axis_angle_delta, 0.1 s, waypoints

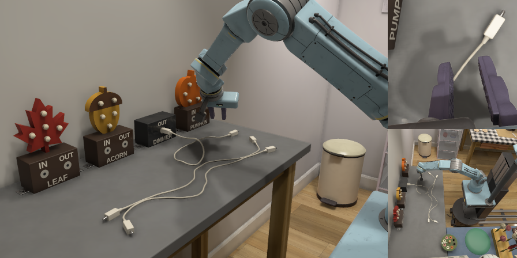R 663 -110 880, 21 -46 -86, -91 -42 1, 25. Camera 36 787 1222, 58 -74 -34, -78 -62 0

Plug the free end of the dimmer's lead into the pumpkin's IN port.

position: -0.6 -1.5 -0.8; rotation: -0.02 0.02 -1.00 9.5; gripper: 2.4
